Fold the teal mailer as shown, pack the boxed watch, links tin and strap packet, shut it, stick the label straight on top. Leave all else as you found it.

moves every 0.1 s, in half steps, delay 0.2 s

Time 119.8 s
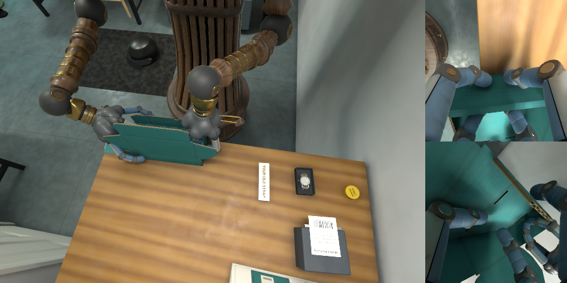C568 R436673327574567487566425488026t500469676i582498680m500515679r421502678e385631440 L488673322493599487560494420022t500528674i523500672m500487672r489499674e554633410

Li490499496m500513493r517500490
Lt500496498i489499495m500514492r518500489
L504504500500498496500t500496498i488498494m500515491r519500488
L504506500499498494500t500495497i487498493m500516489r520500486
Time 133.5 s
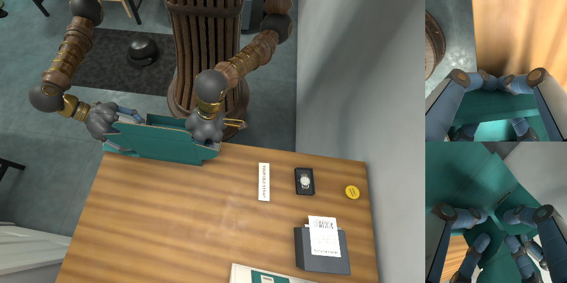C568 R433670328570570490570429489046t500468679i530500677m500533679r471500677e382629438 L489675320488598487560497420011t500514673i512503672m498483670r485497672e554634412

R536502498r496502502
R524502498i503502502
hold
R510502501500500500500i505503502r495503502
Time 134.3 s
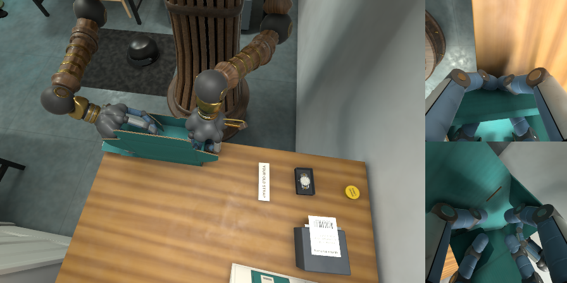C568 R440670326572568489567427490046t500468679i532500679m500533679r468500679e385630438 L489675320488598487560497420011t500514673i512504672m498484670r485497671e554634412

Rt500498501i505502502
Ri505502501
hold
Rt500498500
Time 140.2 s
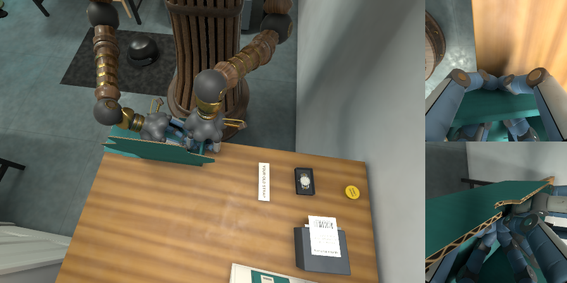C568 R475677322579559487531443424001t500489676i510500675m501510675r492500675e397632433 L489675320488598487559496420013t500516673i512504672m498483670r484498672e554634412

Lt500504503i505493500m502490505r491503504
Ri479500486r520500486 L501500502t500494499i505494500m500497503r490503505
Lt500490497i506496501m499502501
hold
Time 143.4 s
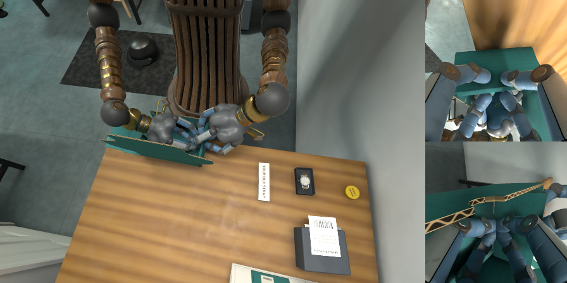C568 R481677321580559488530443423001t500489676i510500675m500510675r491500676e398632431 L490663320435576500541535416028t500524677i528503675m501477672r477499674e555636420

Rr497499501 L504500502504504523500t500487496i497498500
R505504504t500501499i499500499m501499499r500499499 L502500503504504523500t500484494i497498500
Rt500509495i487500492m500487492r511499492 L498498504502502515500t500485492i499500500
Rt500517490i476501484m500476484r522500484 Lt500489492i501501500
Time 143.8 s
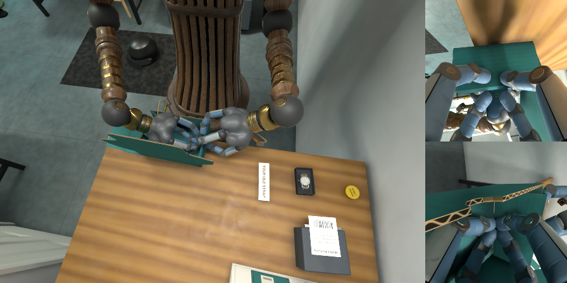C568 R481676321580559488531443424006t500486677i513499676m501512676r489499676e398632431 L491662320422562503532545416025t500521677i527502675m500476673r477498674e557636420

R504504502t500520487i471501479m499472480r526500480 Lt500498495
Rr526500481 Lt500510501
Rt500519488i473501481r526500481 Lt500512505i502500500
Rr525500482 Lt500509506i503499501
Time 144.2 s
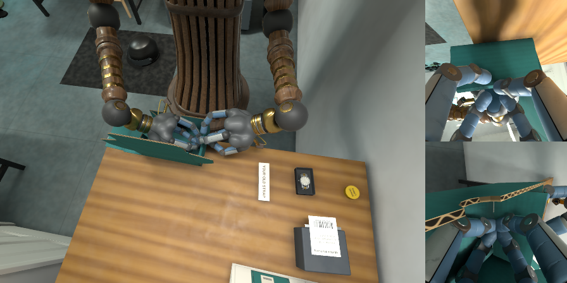C568 R482677321580559488531443424001t500489676i510499675m501509674r492500674e398632431 L491662320418557504528548417012t500508669i526503675m500476673r477498674e557636420

Rt500518488i474501481m499474482 Lt500505505i504499501
Ri475501481m499475482r524500482 Lt500505506i502499501
Rt500515490i478501484m499478485r521499485 Lt500507504i505498503m500490505r491502505
R502502503501502497500t500509494i486500491m500486491r513499491 L498504501500502500500t500504503i499498503m500496506r495502505
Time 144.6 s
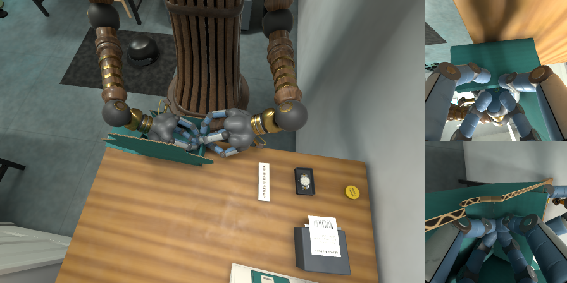C568 R482677321580559488531443424001t500489676i510499675m501509675r492500674e398632431 L491662320418557505528547417023t500519675i528502675m500476673r477498674e557636420

R502502503501504497500t500503498i495500497m500495497r504498497 L500506500500504500500i494499502m500501504
R503500505500506500500t500496501i503499501m501504502r495498502 L502506499500506500500i496499502m501501502r502500502
R503500505500506500500i503499501 L500506500500506500500i496500500m501505500r504500500
Rt500504497i494500496m500495497r504498497 L500506500500506500500t500498499i497500499m500503499r503500499
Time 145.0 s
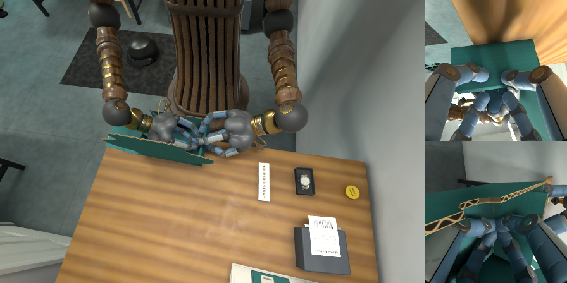C568 R482677321580559487529443423002t500488676i511499676m502510675r491500675e399632432 L492663320418557506527547416034t500524679i529500678m499471679r471500678e557635419

R501502506501504497500t500513492i481501487m500482488r517499488 L501506497t500489495i486500493m501515493r514500493
R503502505t500521487i471501479m500472480r527499480 L501504497500502500500t500483491i477500487m501524486r522500487
R505502504 Lt500488493i482500490m502522488r517500490
R505502501m499474481 Lt500496498i494499497m504514493r509501495
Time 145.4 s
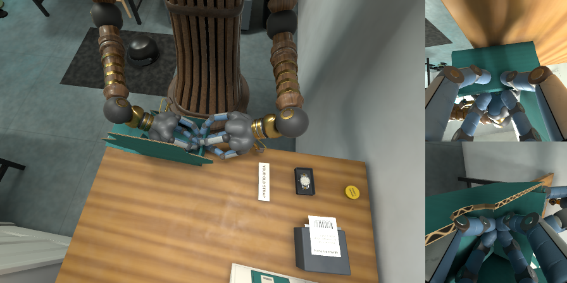C568 R482677322579559484527443422003t500488676i511498675m501510675r491500674e400633434 L492664319418556509523548415028t500521678i524500678m498473679r476500677e560634416

R505500501m499474481r525500482 L501504502i502500502m505507497r507502496
R505500501t500519488i473502481m498473481 Lt500500501i503500503m505506498r506502497
R505500501 Lt500501501i504500503m505504499r504502498
Rt500517488i475501482m499475482r523499482 Lt500503502i506500504m505501500r501503500
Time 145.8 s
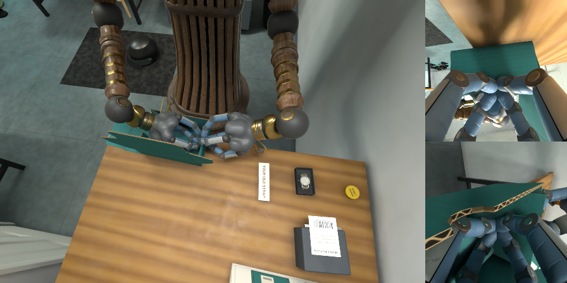C568 R483677322579559484526443422000t500489676i510498674m502509674r492500674e401633434 L492663319418556510523548415011t500513673i510500670m495482674r481498675e560634416

R503500501t500511492i483500488m500483488r516499489 Lt500504502i508500504m505499501r498503501
Rt500505496i491500494m500491494r508498495 Lt500505503i509500505m505497502r496503502
Rt500499499i500500499m501500499r499498500 Lt500508503i510499505m504494504r494503504
Rt500497501i504500501m501504502r494498502 Li507499504m505493505r495502504
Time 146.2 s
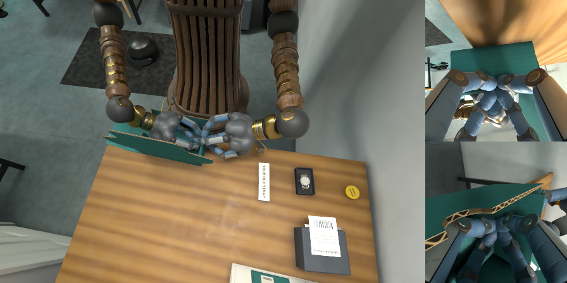C568 R483677322579559484526443422001t500489676i510498675m502509675r492500674e401633434 L492663319418556510523548415014t500516676i514501673m495482675r482498675e560634416

Rt500501500i500501500m500501501r498499501 Lm506492505
Rt500510495i486501492m500488493r511499493 Lt500500501m508492505r499500501
R501504502t500518488i473501482m500476483r523500483 Lt500494500i495500500m506500503r506500499
R501508502500500500500t500520486i471501479m499473480r526500480 Lt500490500i490500500m506506502r506500499
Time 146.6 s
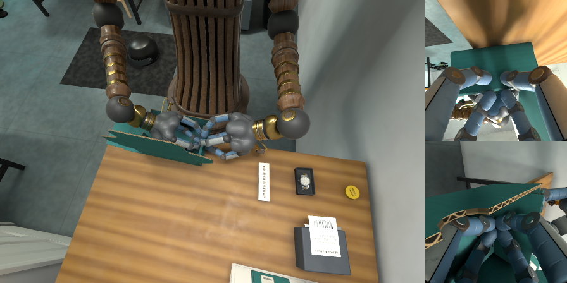C568 R484677322579559483526443422005t500486676i513498676m502510675r490499675e401633434 L493664319418556509523548415023t500523678i524500679m494481676r476500679e560634416

R501510502t500519487i473501480r525500481 Lt500495500i495500500m506501502r506500500
R502512503 Lt500495500i494500500m506503501r505500500
R502512503 L494492501500502500500t500498499i494500497m506503499r504500498
Rt500519488i473502481m498473481 L493468500502506503500t500491495i484499491m506513493r514500492e518492480
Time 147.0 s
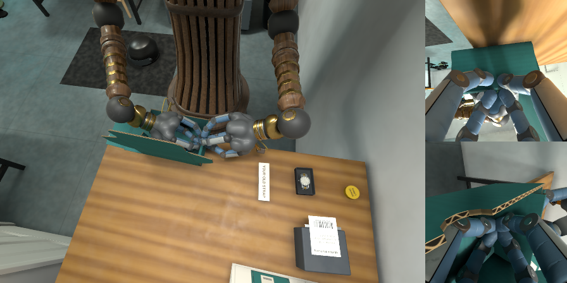C568 R483677321579559483526443422001t500489675i510498675m502509674r493500673e401633434 L493663319418556510523548415013t500516679i519500680m494483678r480500679e560634416

L472458504503506510500t500483490i472498483m504524485r524500485e512494481
Rt500518488 L445466513503504512500t500485492i477498487m501520488r519500489e494500494
Rr524499482 L446490515501502509500t500486491i477500485m500520487r520500487
Rt500517489r524499483 L471516510
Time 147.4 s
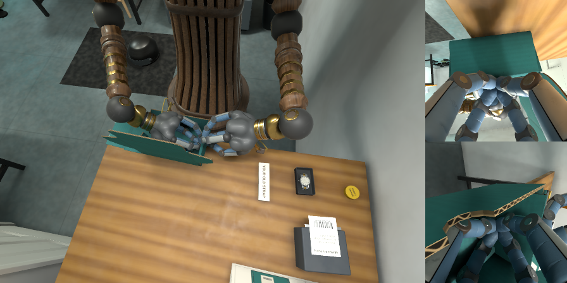C568 R483677322579559483526443422000t500490675i510499675m503510675r493501673e401634434 L491658319416553513518550415000t500510676i512500676m500490675r488500675e562633413

Ri474501482m497474482r523499484 L490528503t500504502i504500502m500494503r496500503
Rt500516489i475501482r522499484 L493536504t500499500i496501498m501503499r503500499
Rt500515490i476501483m498475483 L493536504t500493496i489502493m502513493r512500493
Rt500514490i477501484m498476484r520499485 Li496505497m505518490r513500492
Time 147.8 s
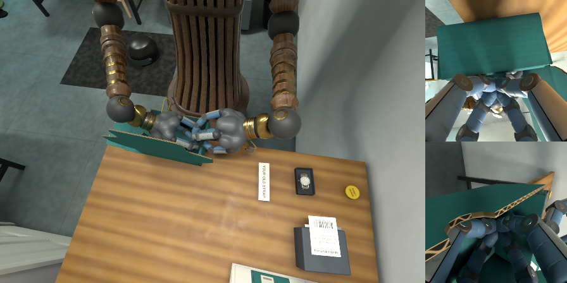C568 R483677322579559483526443422001t500490676i510499675m502510675r493501674e401633434 L484658321414550514516551415001t500509676i508498676m498489676r488500676e560633413

Rt500513491i478501485m498477485r519499486 Lt500491495i496506497m507520489r514501492
Rt500513492i479501486m498478486r518499487 Lt500494496i499506499m508518491r512501493
Rt500512492m498479486 Lt500495497i500506500m508516492r510501494
Ri480501486r518498488 Lt500496498i502506501m508515493r509501496
Ri480501487m498479487r517498488 Lt500497498i503506501m508514493r508501496
Rm498480487 Li503506502m508513494
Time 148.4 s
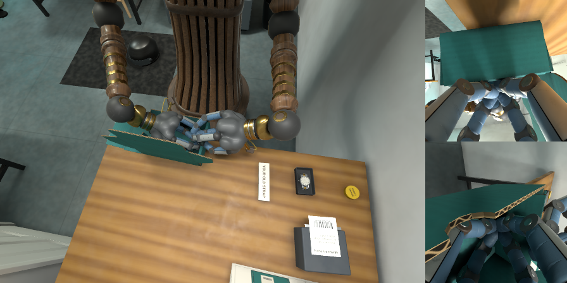C568 R483677322579559483526443422001t500490676i511499676m502511676r492502674e401633434 L485660321415551514516551415006t500509676i501494672m492483679r487499677e560633413

Ri481501487 Lt500499499i505506503m508511495r506501497
Rt500511493r516498489 L489512502i506506503m508510495r505501497
Ri481501488 L490500503501498502500m508510496r504501498
L490496503500498493500t500499500i506506503m507509496
L491496505501498481500t500503502i513504507m504502500r499500502
Rm498481488 L491498505501498474500i514505508m504502500
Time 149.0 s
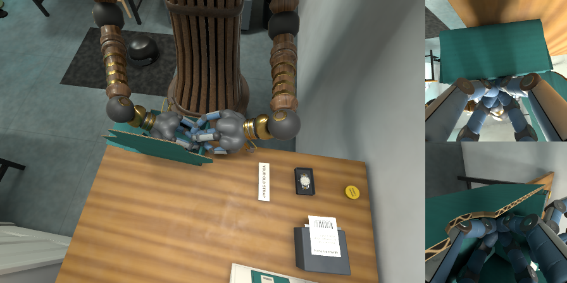C568 R483677322579559483526443422001t500490676i511499676m502511676r493501674e401633434 L484659321416552514518551416007t500511677i503496672m495484679r487501677e560633413

L492502507503496473500i515504508m504502499
L495508507502496480500i515504507m503502499
Ri482501488 L496516505t500499499i516503507
L496522505501500497500i517503508
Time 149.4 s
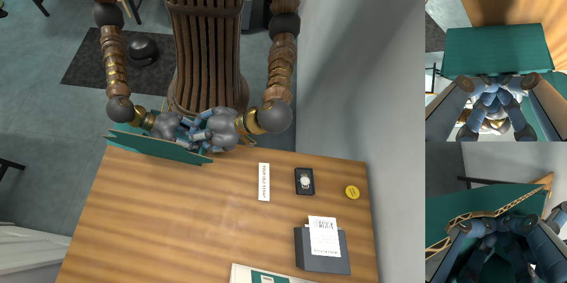C568 R483677322579559483526443422001t500490676i511499676m502511676r493502674e401634434 L483659321427566514528548417010t500515680i507499676m499485679r486500679e561633411

L494528506i519504509
L493528504i522505510
Li524506511
Li526507511
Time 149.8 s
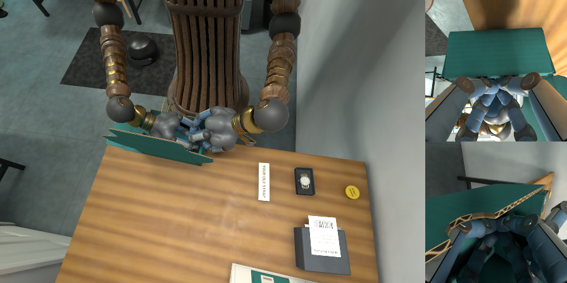C568 R483677322579559483526443422001t500490676i511499676m502511676r492502674e401633434 L483660321429569514530547417010t500513678i505497675m499483680r486500679e561632410

Lt500502501i528508511
Rt500510493 Li529509511
Li531510512
Lt500503501i533510512
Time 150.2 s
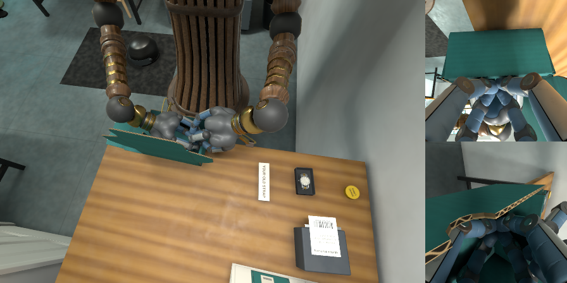C568 R483677322579559483526443422001t500490676i511499676m502511676r492502674e401633434 L483660321429569514530547417010t500512678i505497675m499483680r486500679e561632409

Rt500511493 Li535511513
Rt500512493i480501487m498480487r517499489 L494526506t500503502i536512513
Li538512513
L494528506t500503502i539512513
Ri481501487 L494530506i541513513
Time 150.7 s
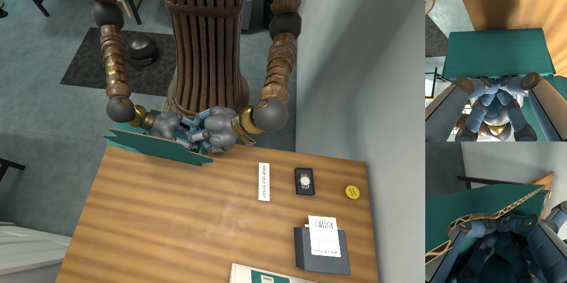C568 R483677322579559483526443422001t500490676i511499676m502511676r492502675e401633434 L483660321430570514530547417010t500513678i506497675m499483680r486500679e561632409

Rt500511493i482500488m498481488r516498489 L492530507i543514513
Rt500510494i482500489m498481489r515498490 L492532507t500504502i544514513
Ri483501489m498482489r514498490 L492534507i546515513
Ri483501490r514498491 Li547516513
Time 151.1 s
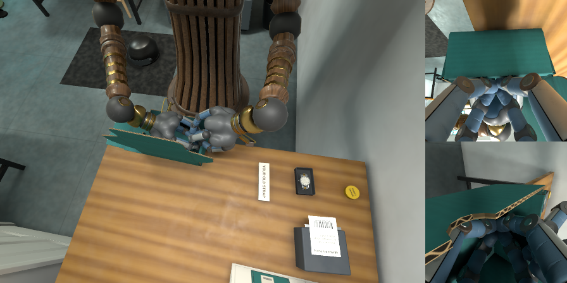C568 R483677322579559483526443422001t500490676i511499676m502511676r492502675e401633434 L483660321430570514531547417010t500513679i506497676m499483680r486500679e561632409

Rt500509494i484501490m498483490 Li549516514
Rr513498491 Li550517514
Rt500508495i485500491m498484491r513498492 Li551517514
Rr512498492 Lt500505502i551518513
Rm498485491 L494526506
L496516505i551519513
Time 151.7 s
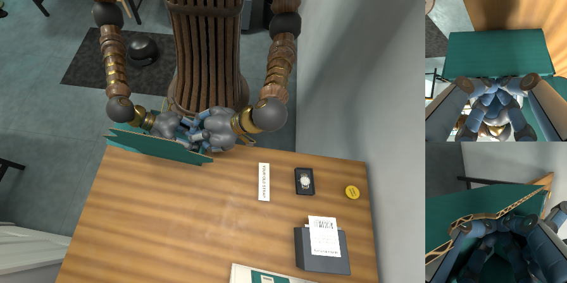C568 R483677322579559483526443422001t500490676i511499676m502511676r492502675e401633434 L483660321430570514531547417010t500513679i507497676m499483680r486500679e561632409

Ri486501491 L500506504t500504501
L505498504t500499499
Rr511498493 L509490504t500497498i545514509
Ri486500492 L513480502t500496499e510496501
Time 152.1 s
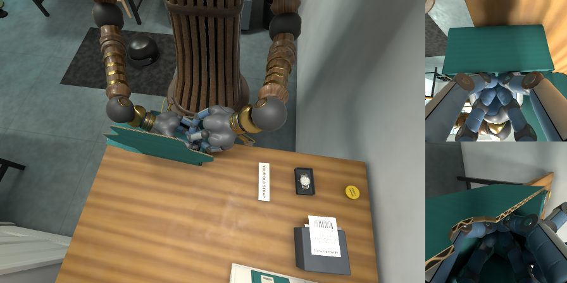C568 R483677322579559483526443422001t500490676i511500676m502511676r492502675e401633434 L482659322430570514530548417013t500518681i515503680m500486679r486500679e561632409

L513484499i532511505
L513494499t500499500i522510503
Rt500507496 Li513509502
Rm498485492 Li507508501
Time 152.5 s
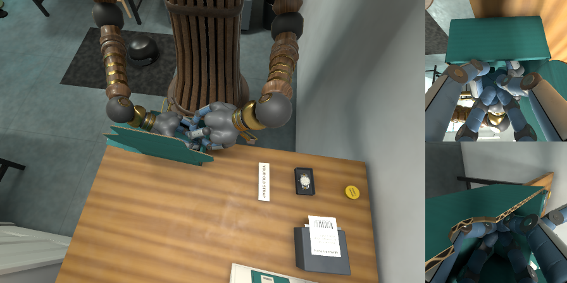C568 R483677322579559483526443422001t500490676i511499676m502511676r492502675e401633434 L483654322428568514530548418008t500514679i536507686m500486679r486500679e563631409

Rm498486492 L504506500i503507500
Li498506499
Ri487501492e513502499 Li495505498
Rr510498494e524506502 Li491504497
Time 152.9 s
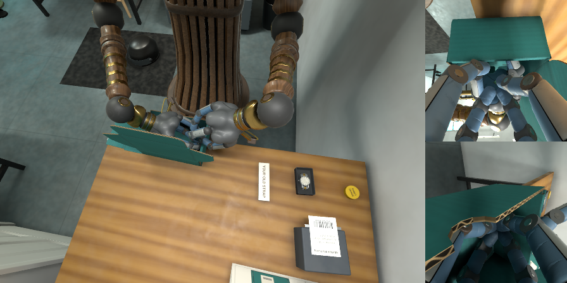C568 R483677322579559483526443422001t500490676i511499676m502511676r492502675e401633434 L484654322428568514530548418008t500514679i535508686m500486679r486500679e563631409

Re524506502 Li490502497
Ri488501493m498487493e522504501 Li489499496
Rt500506496e522502501 Li488491496
Rr509498494e522502501 Li491489497
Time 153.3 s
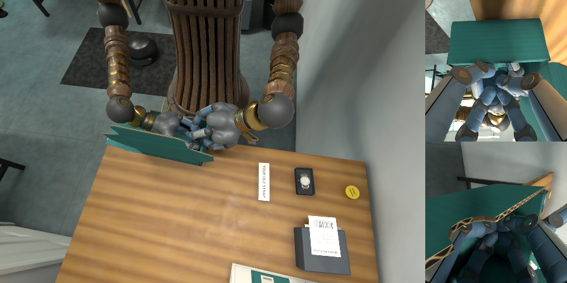C568 R483677322579559483526443422001t500490676i511499676m502511676r492502675e405634435 L484655321428568514530548418008t500514679i525511683m500486679r486500679e563632409

Re521502500
Re519502501 Li497496499
Rt500507496r510499494e518502499
Ri487501492m498486492
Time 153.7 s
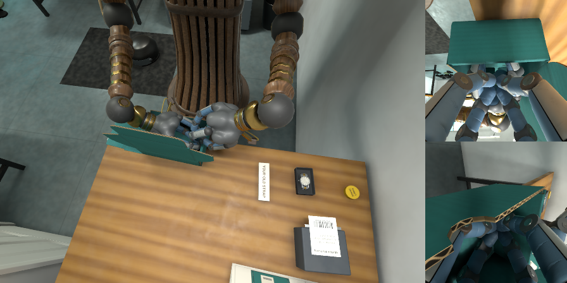C568 R483677321579559483526443422001t500490676i511499676m502511676r492501675e409635436 L484655322428568514530548417008t500514679i515501680m500486679r486500679e563631409

Re516502500
hold
Re518500499
hold
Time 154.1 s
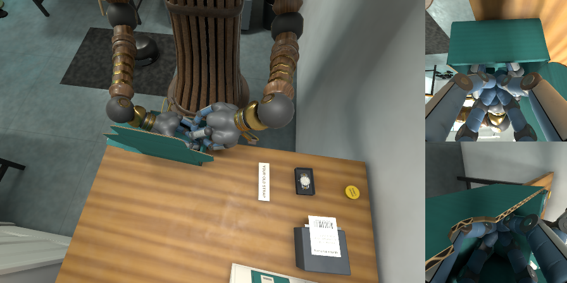C568 R483677322579559483526443422001t500490676i511499676m502511676r492502675e413636437 L484655322428568514530548417008t500514679i514500679m500486679r486500679e563632409

Re515500498
Ri488501493m498487493
Re515500498
R498506504t500505497i489501494m498489494r508498495 L501496502t500503500i503500500m500497500r497500500
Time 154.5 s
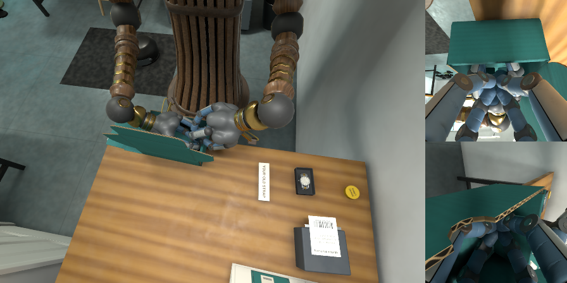C568 R483677321579559483526443422001t500490676i511499676m502511676r492502675e416636437 L484655322428568514530548417008t500514679i514500679m500486679r486500679e563631409

R483494507502504499500t500496500i500501498m498500498r497498499 L503488501
R463474512t500486501i514501501m498514501r483498502 L504482500499500498500
R444450514500504500500t500480502i521501502m498521502r477499503 L501478502498500492500
R433436516t500483502 L493480504496500486500
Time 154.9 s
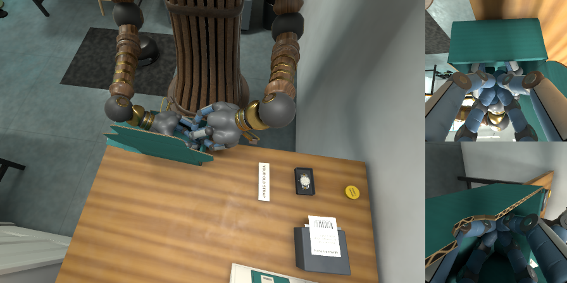C568 R481676322579559482525443421006t500486677i512499676m502512676r490500675e418636438 L485653321428568514530548417013t500516679i516500679m500484679r484500679e563631409

R424434516i512500502r488500502 L487488505498500480500
R418438518m500505501r495500501 L482496506497500479500
R410452524 L481500504497498479500
R405466532501498502500 L481500504497498479500
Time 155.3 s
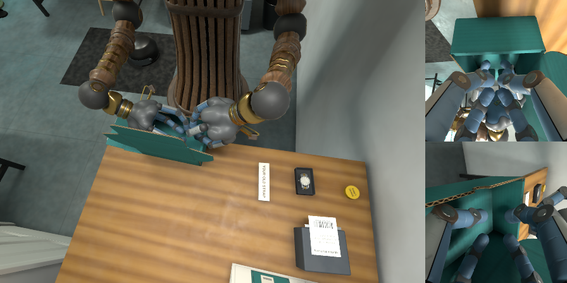C568 R466663325578559481523443421044t500468679i532500678m500531678r469500678e416637442 L484650321437576512535543417014t500517679i517500679m500483679r483500679e564630406

R403476536 L482498506496500477500
R402484538501498502500 L482498506496500477500
R400486539 L481500504497500479500
R406488541499500505500 L481498504497500479500
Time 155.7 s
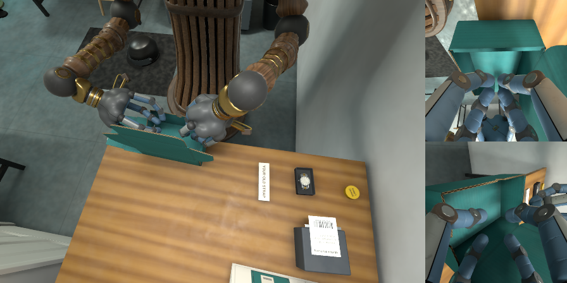C568 R446656331578560481524443421045t500468679i533500679m500532679r468500679e414637444 L480651322450586510542534416014t500517679i517500679m500483679r483500679e564628400

R412494544490500515500 L482500506496500477500
R428500547485498522500 L481502507494500478500
R446504543480498525500 L482504506495500480500
R464506537477500527500 L482512506498500480500
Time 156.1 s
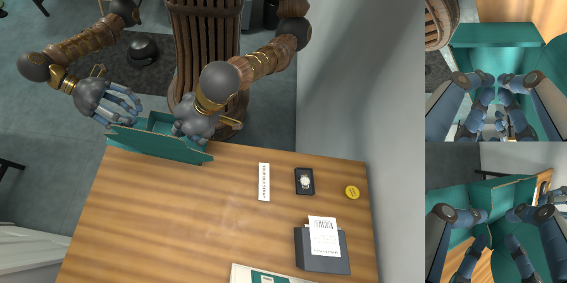C568 R426655340573564478528441424045t500468679i533500679m500532679r468500679e412638448 L477651322466594507548524415014t500517679i517500679m500483679r483500679e563624393

R473510534477500527500 L481526504497500483500
R477512532478500529500 L483536503498498489500
R480512530478500529500 L486540504
R483510531477500527500 L488540503
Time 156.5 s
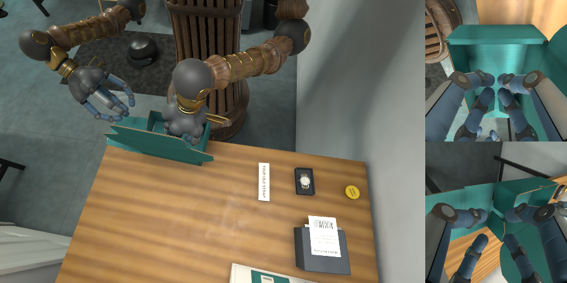C568 R418657347559573466541436435045t500468679i533500679m500532679r468500679e417640459 L473656323479598505550516415014t500517679i517500679m500483679r483500679e560621387

R483510531477500527500 L490540503
R481512532477500527500 L490540503
R481512532477500527500 L489540502497500499500
R483514531477500527500 L489538502
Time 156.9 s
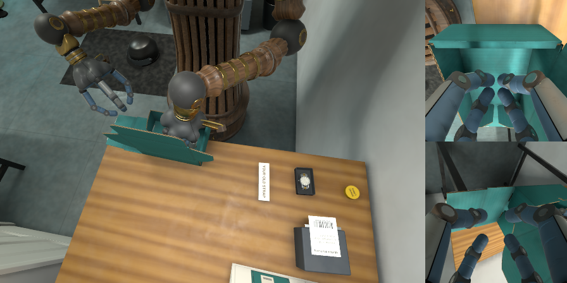C568 R413660353544577453555436446045t500468679i533500679m500532679r468500679e425640473 L470665323480598506551516415014t500517679i517500679m500483679r483500679e558623388

R483514531477500527500e533484580 L492538502
R482518529477502527500e523478588 L492534502
R482524529477506527500e516472595 L495528503
R483534526477512525500e510470596 L497522502
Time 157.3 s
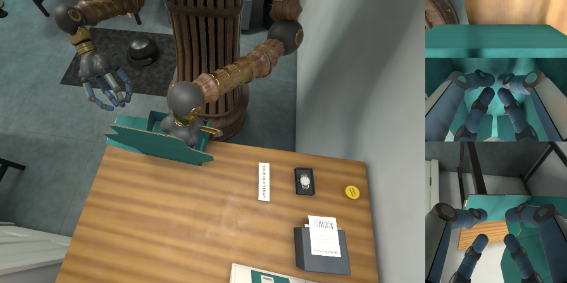C568 R408663359526574438570441459045t500468679i533500679m500532679r468500679e434636495 L468675323480598505551515415014t500517679i517500679m500483679r483500679e556624391

R484550521482520520500e513470583 L499520503
R486564512487526514500e517474557 L499522503
R492568502495532507500e514484531 L499528503
R497558488499528503500e512498505 L498530504t500504503i503503502
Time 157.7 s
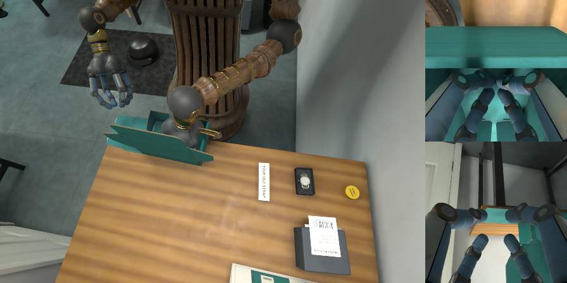C568 R404672363509568427574447458045t500468679i533500679m500532679r468500679e436631509 L468677323480598504551514415012t500514677i515498678m500483679r483500679e555625392

R496532470500516500500 L497530506t500507504
R490508455 Lt500509505i506505504
R488500451 Lt500510506i508506505
R489498460500500500500 Lt500512506i509507505
